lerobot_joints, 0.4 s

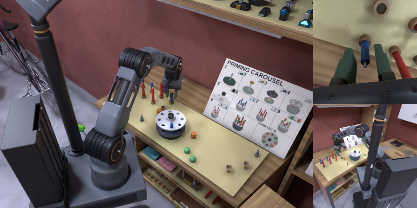R joints -45 39 85 0 57 -19, 430 371 72, -1 0 -100, -90 44 1, 32. Torso joints 531. Base. Camera 79 -675 922, 19 74 -64, 97 -26 -2
{"j1.pos": -45.0, "j2.pos": 39.0, "j3.pos": 84.7, "j4.pos": 0.4, "j5.pos": 56.8, "j6.pos": -19.1, "grip.pos": 35, "t1.pos": 531.2, "forward.pos": 0.0, "left.pos": 0.0, "turn_left.pos": 0.0}

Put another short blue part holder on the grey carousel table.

{"j1.pos": -45.0, "j2.pos": 39.0, "j3.pos": 84.7, "j4.pos": 0.4, "j5.pos": 56.8, "j6.pos": -19.1, "grip.pos": 0, "t1.pos": 531.2, "forward.pos": 0.0, "left.pos": 0.0, "turn_left.pos": 0.0}
